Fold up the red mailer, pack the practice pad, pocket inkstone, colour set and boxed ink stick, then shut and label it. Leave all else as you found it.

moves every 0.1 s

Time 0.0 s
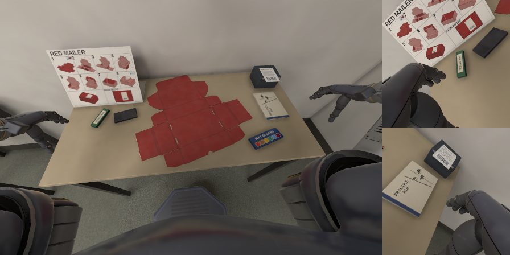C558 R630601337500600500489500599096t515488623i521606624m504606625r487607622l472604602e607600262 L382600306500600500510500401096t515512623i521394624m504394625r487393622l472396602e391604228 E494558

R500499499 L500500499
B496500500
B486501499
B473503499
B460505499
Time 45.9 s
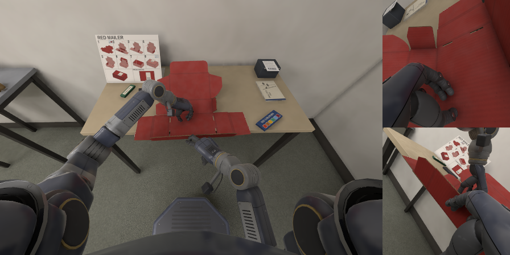C555 R504628312476592531444461573096t515488623i523604625m507603625r490540566l479539559e545620209 L490631358497600499409497459020t515471624i524435626m506436625r490460566l479461559e416599296 E500555

R497487536490504493500m500508498
R497496536490504493500m499508499
R497505532492505494500m498509499
R497509525494505495500m497509499
R498508513496503497500m497508499 Li501491501
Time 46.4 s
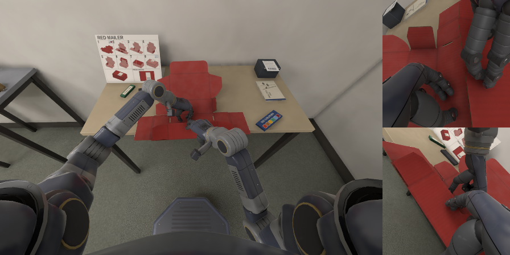C555 R503626328489598518446479582096t515488623i523605625m509601625r490540566l479539559e555629246 L490631358497600499409497459020t515471624i524435626m506436625r490460566l479461559e416599296 E500555

R502506503498501499500m496513499
R506502485503497503500m495516499
R513498469508495506500m495515499
R523499464509495507500m495510498
R533505468508496506500m497503499 Lt500499500m500499501
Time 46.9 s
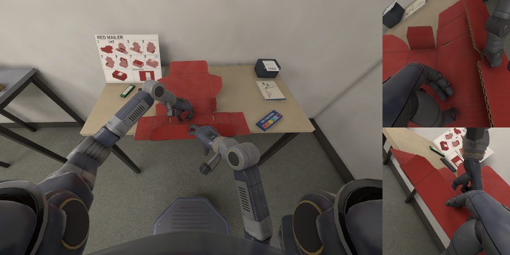C555 R506625319482595525444469577096t515488623i523605625m506615624r490540566l479539559e546626222 L490632357497600499409497459020t515471625i524436625m506436625r490460566l479461559e416599295 E500555

R541509478504496503500m498499500
R546508488500495499500m500497501
R549505498497492496500m500495502
R550503504494489494500m501495502 Li502492503
R550501506493488493500m501495501
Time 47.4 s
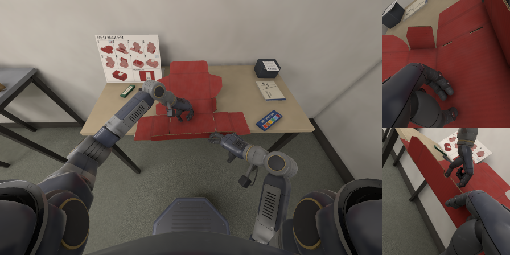C555 R532628312479595524434469569096t515488623i523605625m504611625r490540566l479539559e541625222 L490631357497600499409497459020t515470625i524435625m506436625r490460566l479461559e416599296 E500555

R550501506492488493500m502496500 Li502492503
R550501506492489493500m501496500
R545500505493490493500m501498500
R527499503496494496500
R509499501498498498500
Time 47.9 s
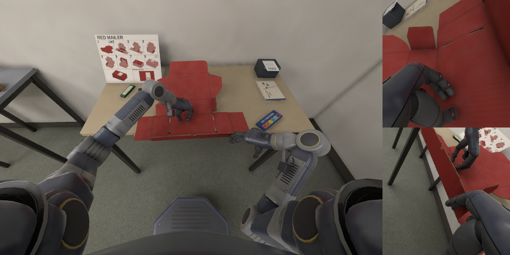C555 R555629314487599510421484558096t515488623i523605625m506606625r490540566l479539559e553629247 L490631357497600499409497459019t515470625i524437626m506436626r490460566l479461559e416599295 E500555

Li501490502
hold
Li501490501
hold
R499501500
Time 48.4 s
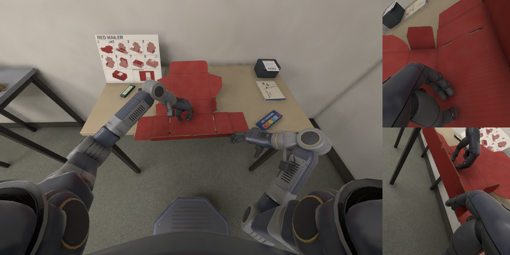C555 R555629314488599509420485558096t515488623i523605625m506606625r490540566l479539559e553629248 L490631357497600499409497459020t515470625i524436625m506436625r490460566l479461559e416599295 E500555

R499502500
hold
Li502491502
hold
hold
hold
hold
hold
hold
hold
Li502490503
hold
hold
hold
Li501490502
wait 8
Li502490501m500500499
